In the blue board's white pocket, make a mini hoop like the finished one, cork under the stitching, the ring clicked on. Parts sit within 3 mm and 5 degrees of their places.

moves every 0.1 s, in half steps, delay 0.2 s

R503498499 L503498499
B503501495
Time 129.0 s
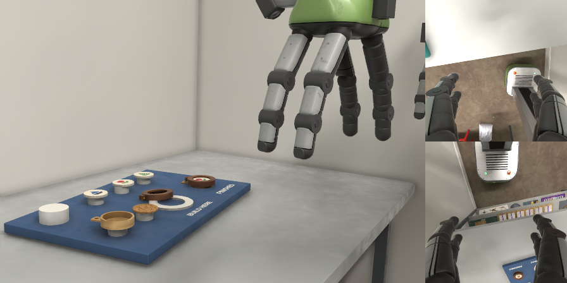C510 R593517431500600500430500428126t518426647i518574647m482574647r482426647e663480414 L527517358500600500570500572126t518574647i518426647m482426647r482574647e598479342

B512505483
B524509467
B536512451
B545515439
B551517431
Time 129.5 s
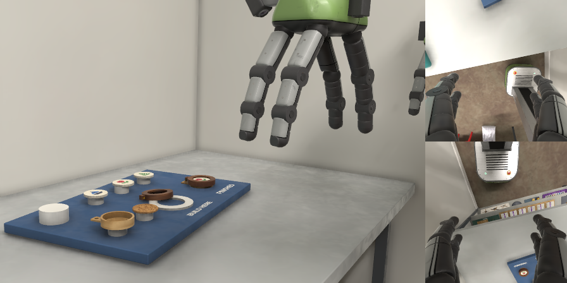C510 R593516437500600500426500433126t518426647i518574647m482574647r482426647e661480416 L523516368499600500574500567126t518574647i518426647m482426647r482574647e593479347

B552517428
R504500501 B550516430
B545514437
B538512448
B527509462
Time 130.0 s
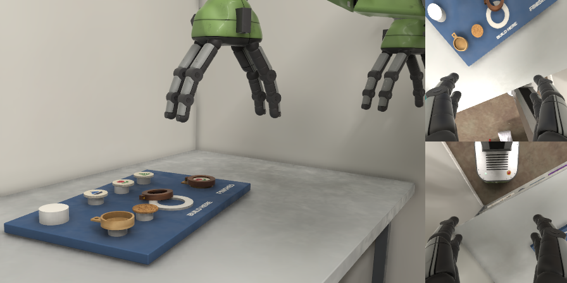C510 R588517466501600500412500453126t518426647i518574647m482574647r482426647e651480427 L503518416500600499588500547126t518574647i518426647m482426647r482574647e568479376

B515506478
hold
hold
hold
hold
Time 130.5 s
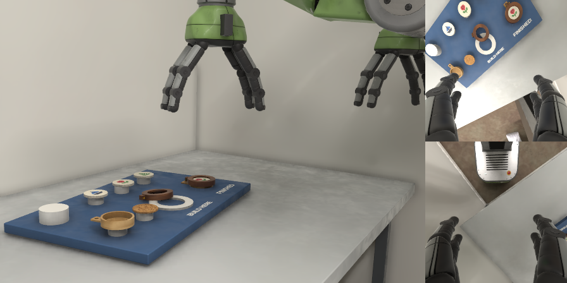C510 R590517477500600500408500462126t518426647i518574647m482574647r482426647e648480433 L500517435500600499592500538126t518574647i518426647m482426647r482574647e560479392

L500502506
hold
hold
hold
hold
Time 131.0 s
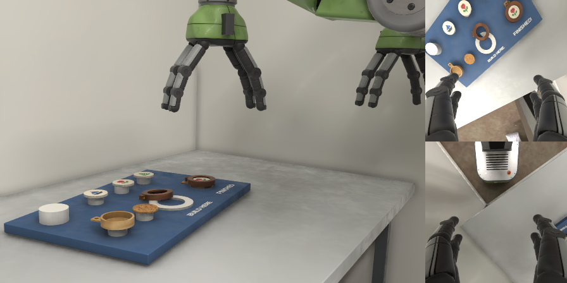C510 R590517477500600500408500461126t518426647i518574647m482574647r482426647e648480433 L500517435500600500592500539126t518574647i518426647m482426647r482574647e559479392

L497504503t500497500i500503500m500503500r500497500
L488512510500498500500t500492500i500509500m500509500r500491500
L480520520498496499500t500488500i500512500m500512500r500488500
Re500498500 L474526525498494499500t500489500i500511500m500511500r500489500e470518523
L468532529498494499500t500492500i500511500m500511500r500489500
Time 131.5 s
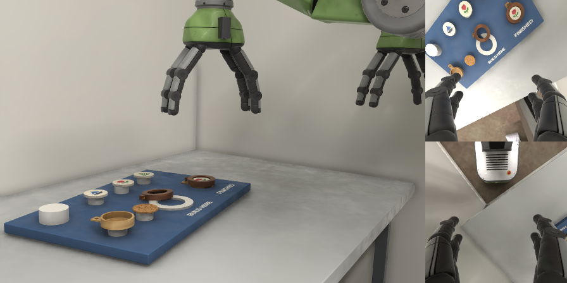C510 R590517476500600500408500461126t518426647i518574647m482574647r482426647e648480433 L498519436500600499592500540121t518569647i518432647m482432647r482568647e558480393

L465538532499494497500t500494500i500511500m500511500r500489500e462508529
L461542537499492497500t500495500i500511500m500511500r500489500e459498532
L456546539498490499500t500495500i500511500m500511500r500489500
L455552541498490499500t500493500i500511500m500511500r500489500
L455554541498490499500t500492500i500511500m500511500r500489500
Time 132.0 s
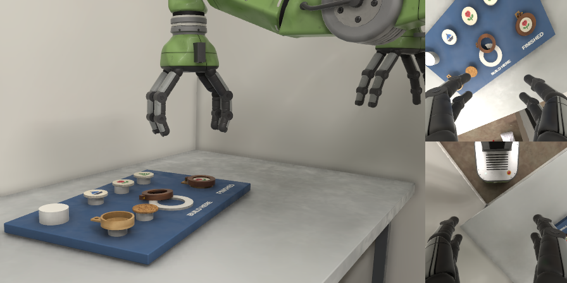C510 R590517476500600500408500461126t518426647i518574647m482574647r482426647e648480433 L489529445504600497589498545091t518556647i518449647m482449647r482551647e548482401

L458558538499490502500t500491500i500505500m500505500r500495500
L462560535499490502500t500491500i500505500m500505500r500495500
L471558528500492500500t500491500i500504500m500504500r500496500
L478554520498492499500t500496500i500501500m500501500r500499500
L487548512499494502500t500494499i500515498m500515498r500485498
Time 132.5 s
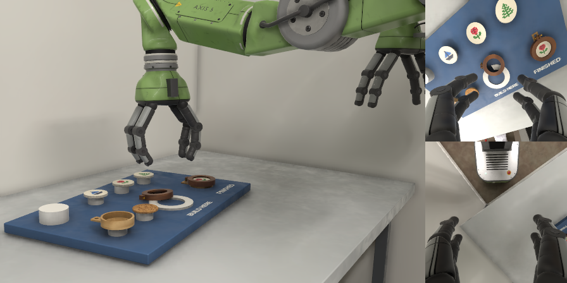C510 R590517477500600500408500461126t518426647i518574647m482574647r482426647e648480433 L478544455506600494585498553068t518544647i518460647m482460647r482540647e536484411

L493540508499494502500t500498500i500502500m500502500r500498500
L499532504t500492499i500510499m500510499r500490499
L502522501t500499500i500495500m500495500r500505500
L503512497
hold
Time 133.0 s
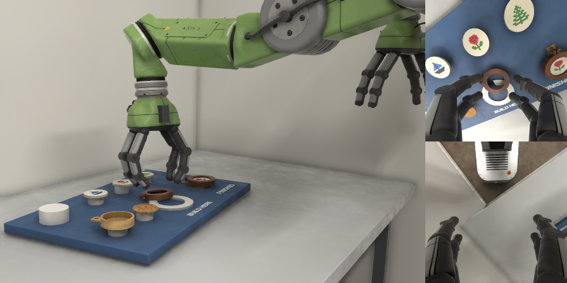C510 R590517477500600500408500461126t518426647i518574647m482574647r482426647e648480433 L475556458508599493582498557051t518535646i518469646m482469646r482531646e531486415

hold
L502498501
hold
L503500499t500497500i500502500m500502500r500498500
L503508499t500492500i500508500m500508500r500492500
L503514497t500488500i500512500m500512500r500488500
L505510498t500488500i500511500m500511500r500489500
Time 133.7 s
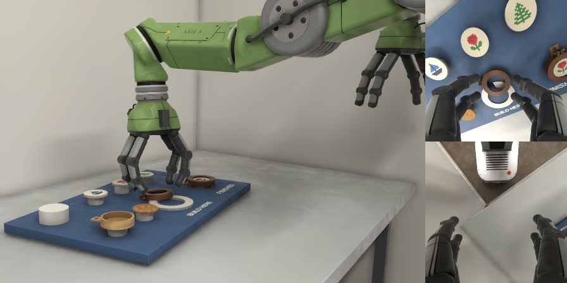C510 R590517477500600500408500461126t518426647i518574647m482574647r482426647e648480433 L475557458507600493582498557057t518536646i518464646m482464646r482536646e531487415

L503502499t500498500i500503500m500503500r500497500
Lt500496499i500506499m500506499r500494499
L503500499i500507498m500507498r500494498
Lt500493498i500509498m500509498r500492498
hold
Lr500492498
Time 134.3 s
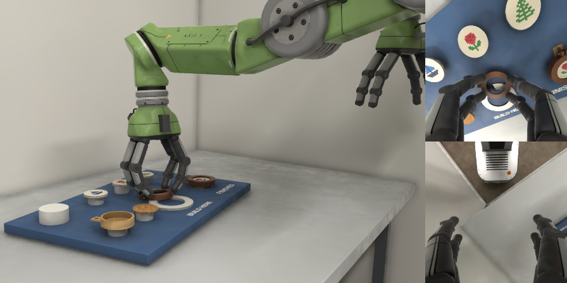C510 R590517476500600500408500461126t518426647i518574647m482574647r482426647e648480433 L475559458507600493582498557036t518525646i518474646m482474646r482526646e531487415

Li500510498m500510498r500490498
Lt500496499i500511497m500511497r500489497
L503494499500512500500t500495499i500512497m500512497r500487497
L504488501503530499500t500494499i500513497
L505480510506552500500t500496499i500510497m500510497r500489497
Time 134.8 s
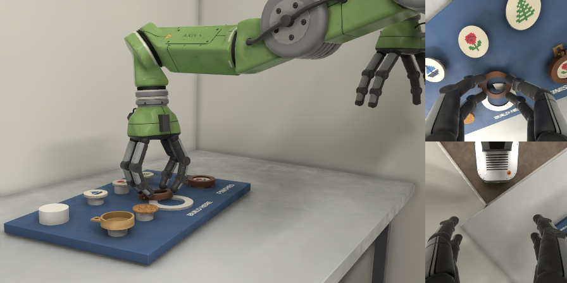C510 R590517476500600500408500461126t518426647i518574647m482574647r482426647e648480433 L475559458507600493582498557032t519522645i518475646m482475646r482526646e531487415

L508480520508572501500i500509498m500508498r500490498
L512486532510586502500t500495500i500506499m500506499r500493499
L513496539510594502500t500504502i500494503m500494503r500506503
L509500533508576503500
L505502515504538501500
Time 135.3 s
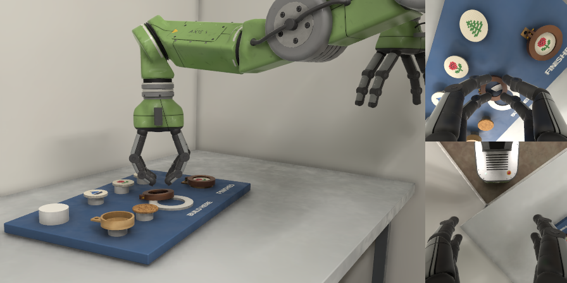C510 R590517476500600500408500461126t518426647i518574647m482574647r482426647e648480433 L476556463504600497600497502015t519516645i518486644m482485644r482514644e533488415

L501498503
L503498499500500500500
hold
Lt500501500i500498500m500498500r500501500
L501498496500494500500t500507500i500493500m500493500r500507500
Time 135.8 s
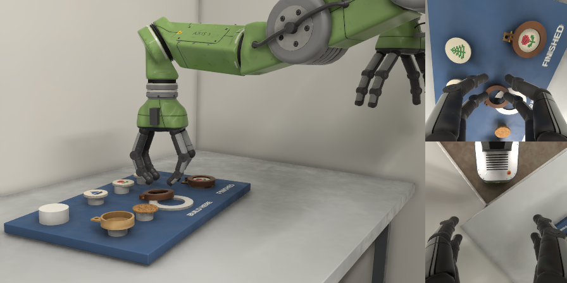C510 R590517476500600500408500461126t518426647i518574647m482574647r482426647e648480433 L477556466502600498597498476028t519522646i518479647m482478647r482522647e533489416

L501498492498486499500t500512500i500487500m500488500r500512500
L499498485498472499500t500514500i500486500m500486500r500514500
L499498480496460499500
L497500478494450498500r500506500
L498500476492444497500
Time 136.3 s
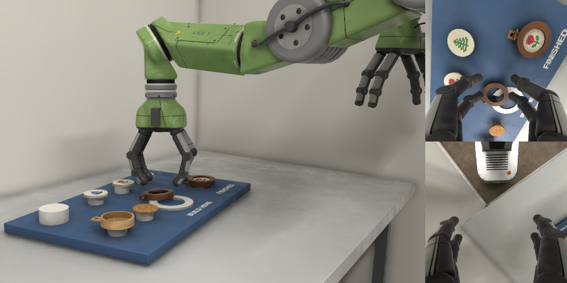C510 R590517477500600500408500461126t518426647i518574647m482574647r482426647e648480433 L476556464503600497599497490052t519534646i518466647m482467647r482533647e533489416

L497500478492444499500
L497500480494448500500
L500502483494458500500
L500502487496472501500
L502502494497484501500
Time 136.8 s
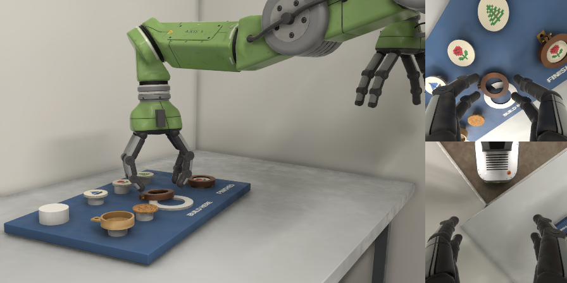C510 R590517477500600500408500461126t518426647i518574647m482574647r482426647e648480433 L475557459507600494593496537058t519537646i518463647m482463647r482537647e531486415

hold
L503498499
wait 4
L505496498
hold
hold
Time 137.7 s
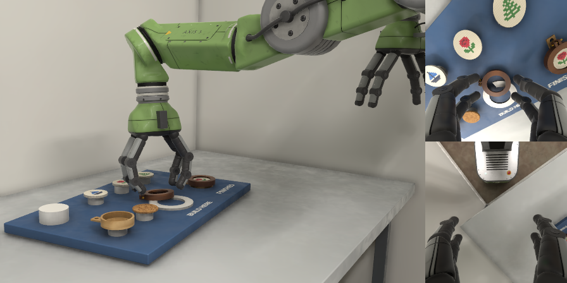C510 R590517477500600500408500461126t518426647i518574647m482574647r482426647e648480433 L475557458507599493589497546058t519537646i518463647m482463647r482537647e531486415

hold
L503508499t500496500i500504500m500504500r500496500
L503518499t500491500i500510500m500509500r500490500
L503514497t500488500i500512500m500512500r500488500
Lt500488500i500512500m500512500r500488500
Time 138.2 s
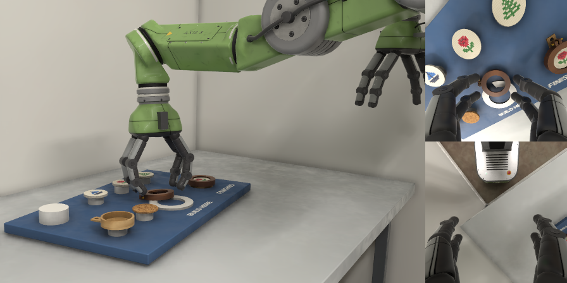C510 R590517476500600500408500461126t518426647i518574647m482574647r482426647e648480433 L475558458507599493589497546055t519536646i518464647m482464647r482536647e531486415

L503498499t500497500i500505499m500505499r500495499
Lt500495498i500509497m500508497r500491497
Lt500494497i500512496m500510496r500489496
Lt500495498i500509497m500508498r500492497
Lm500507499
Lt500494499i500509498m500508499r500491498
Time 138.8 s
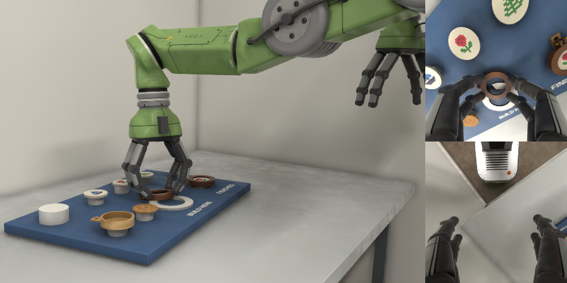C510 R590517476500600500408500461126t518426647i518574647m482574647r482426647e648480433 L475560457507599493589497546039t519528646i518473646m482473646r482527646e531487415

Lt500493498i500511497m500510497r500489497
L503492499t500492498i500512497m500511497r500488497
L503486499500502500500
L505484504502514501500t500496499i500508498m500506499r500492498
L505486508504528499500m500505499
L506490517506548500500t499500500i500504499m500503499r500494499
L507492526508566501500i500505499
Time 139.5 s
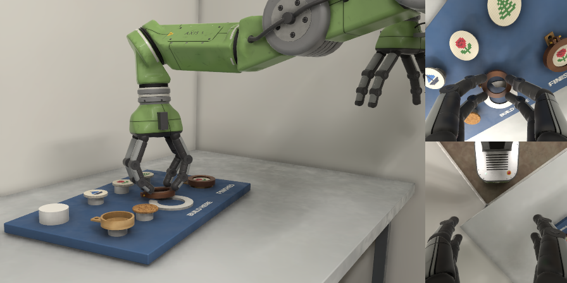C510 R590517477500600500408500461126t518426647i518574647m482574647r482426647e648480433 L476557458506600493591497540031t519523645i518476645m482477645r482525646e532486415

L509496533508578501500t500499500i500506499m500505499r500492498
L510498536510584502500t500497499i500507498m500506498r500491497
Re499498502 L510504531509584503500i500508498m500507498r500490497e508520507
L508508524507576505500
L506510513505558504500
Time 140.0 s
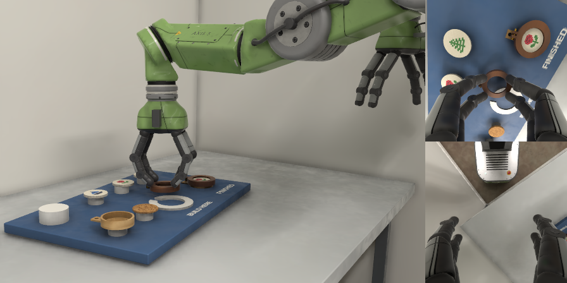C510 R590517477500600500408500461126t518426647i518574647m482574647r482426647e648480433 L477557466503600497597497477031t518523645i518477645m482477645r482525646e533488416

L502508507503540503500
L504510501502520501500
L503506499t500498500i500506498m500505499r500492498
Lt500499500i500505499m500503499r500493498
Lt500498500i500506498m500505499r500492498
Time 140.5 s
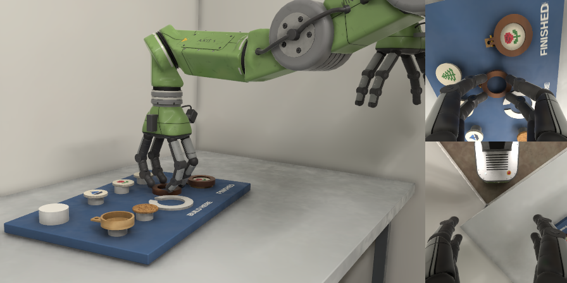C510 R590517476500600500408500461126t518426647i518574647m482574647r482426647e648480433 L478559469500600500581500442031t518523645i518477645m482477645r482525646e535491417

L503504499500500500500i500508498m500506499r500491498
Lt500497499m500507498r500490497
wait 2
L503500499t500499500i500504499m500503499r500494499
L503496497t500505501i500496500m500496501r500501500
L503492499t500509501i500491501m500491501r500506501
L501486496500498500500t500509501i500490501m500490501r500508501
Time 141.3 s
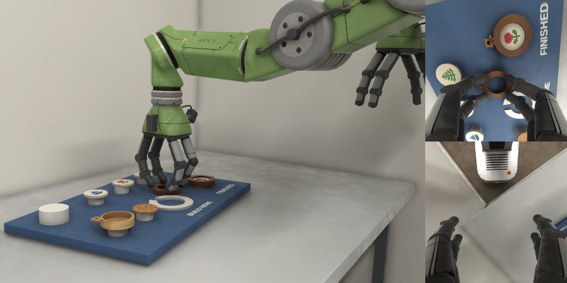C510 R590517477500600500408500461126t518426647i518574647m482574647r482426647e648480433 L478559469500600500581500441031t518523645i518477646m482477645r482525646e535491417

L501474492500488500500i500493501r500507501
L499464480500476500500r500503500
L492468452500456500500
L487478425500438500500
L482490404500422500500
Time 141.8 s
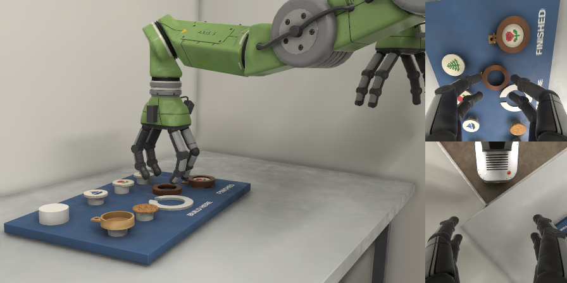C510 R590517477500600500408500461126t518426647i518574647m482574647r482426647e648480433 L477554466500600500587500451049t519532646i518468647m482468646r482532647e535490416

Re499498502 L480496397500410500500e513512452
L481500395500402500500
L481500395498400499500
L479498394498400499500
L480498397498404499500
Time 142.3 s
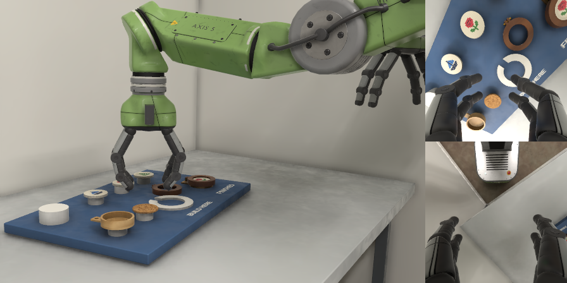C510 R590517476500600500408500461126t518426647i518574647m482574647r482426647e648479433 L472552441500600501596500526049t519532646i518467647m482467646r482532646e539492403

L483500402498414499500
L485502412498428499500
L488504434497446501500
L492504457497466501500
L497504480500484500500
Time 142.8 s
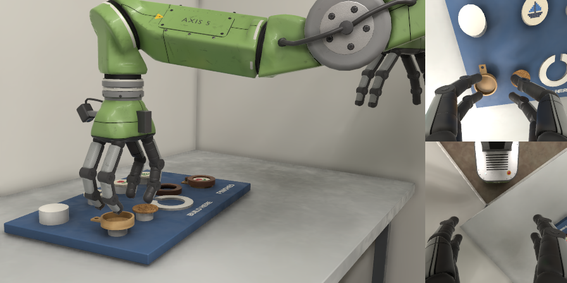C510 R590517476500600500408500461126t518426647i518574647m482574647r482426647e648479433 L467553416501600501551499586049t519532646i518467647m482467646r482532646e540491394

L501500492500494500500
hold
hold
L504508499t500498500i500503500m500502500r500497500e500494500
L503516499t500492500i500508500m500508500r500492500
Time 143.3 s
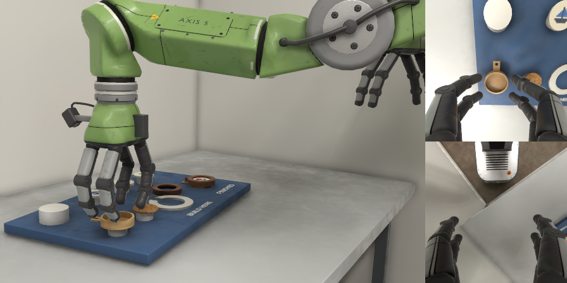C510 R590517477500600500408500461126t518426647i518574647m482574647r482426647e648479433 L466553412500600500541500591049t519532646i518467647m482467646r482532646e540491392

L502512501t500489500i500512500m500511500r500488500
Lt500489500i500512500m500511500r500488500
Lt500498500i500502500m500501500r500499500
Lt500498499i500505498m500504499r500495498
Lt500498498i500507497m500506498r500493497
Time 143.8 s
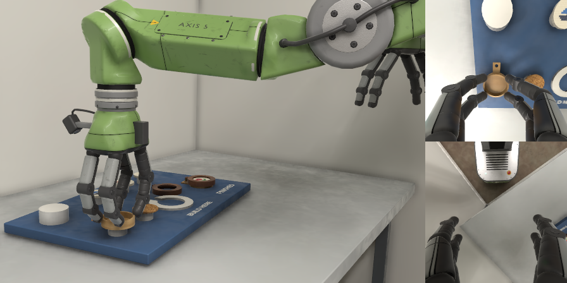C510 R590517477500600500408500461126t518426647i518574647m482574647r482426647e648479433 L466556413500600500541500591029t519522646i518477647m482477646r482522647e540490393

Lt500495499i500509498m500508498r500491498
Li500507498
Lt500496500i500508498m500507498r500491498
L503498499t500496499i500509497m500508498r500489497
L505490504i500510497m500509498
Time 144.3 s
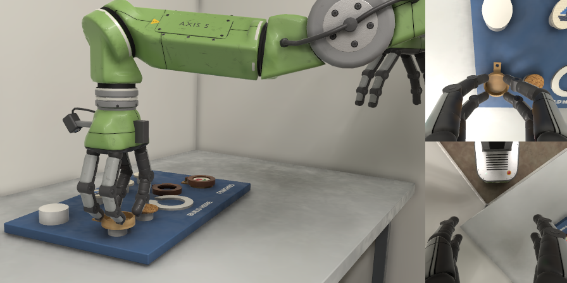C510 R590517476500600500408500461126t518426647i518574647m482574647r482426647e648479433 L466556413500600500541500591023t519519645i518480646m482479645r482522646e540490393

L510480514
L519480537
L529486560500498500500
L538492582m500508497
L541496592
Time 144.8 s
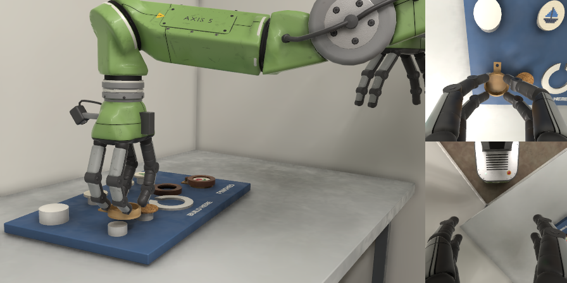C510 R590517476500600500408500461126t518426647i518574647m482574647r482426647e648479433 L468553418500600500541500591023t519519646i518480646m482480646r482522647e541489393

L543500597500498500500
L542500594
L539504585
L532510569503498499500
L522516544
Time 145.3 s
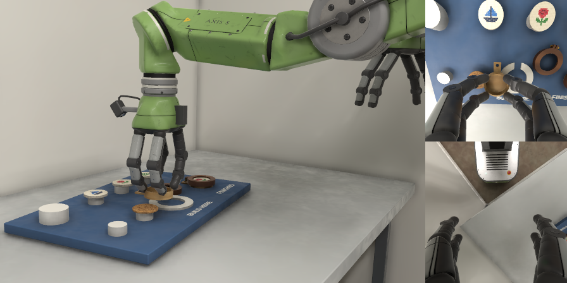C510 R590517477500600500408500461126t518426647i518574647m482574647r482426647e648479433 L478553442500600499540501592023t519519646i518480646m482480646r482522647e544488400

L513520522
L505514508
hold
hold
hold
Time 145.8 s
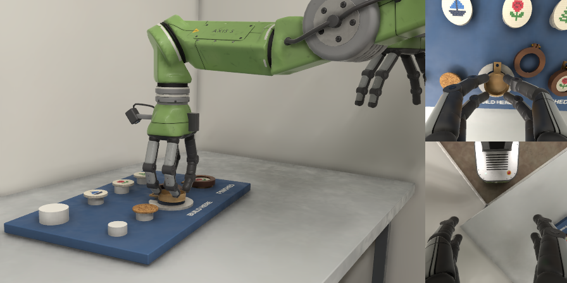C510 R590517477500600500408500461126t518426647i518574647m482574647r482426647e648479433 L482557450501600500539500592023t519519646i518480646m482480646r482522647e544488404

L501500496
L501504496
L501506498
L503504499
L503504499
L503506499
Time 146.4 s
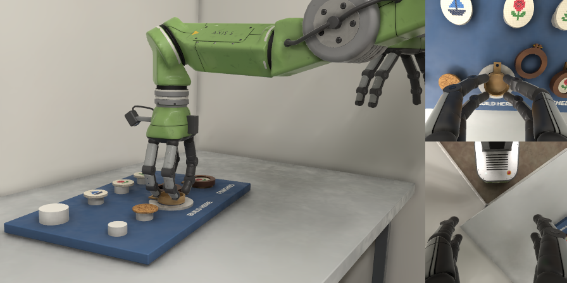C510 R590517477500600500408500461126t518426647i518574647m482574647r482426647e648479433 L482558450501600500539500592023t519519646i518480646m482480646r482522647e543488404

hold
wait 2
Lt500497499i500508498m500507498r500490497
L503496499t500502500i500501499m500501499r500497498
L503494499t500508501i500494501m500494501r500504500
L501490498t500510501i500491501m500491501r500507500
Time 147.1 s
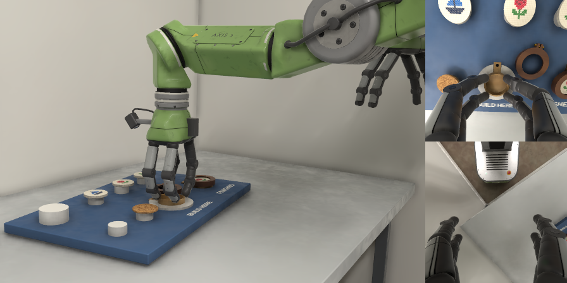C510 R590517477500600500408500461126t518426647i518574647m482574647r482426647e648479433 L482559450501600500539500592023t519519646i518480646m482480646r482522647e543489404

L503486499i500491501m500491501r500508501
L503482499i500495500m500495500r500505500
Lm500498500r500502500
hold
hold
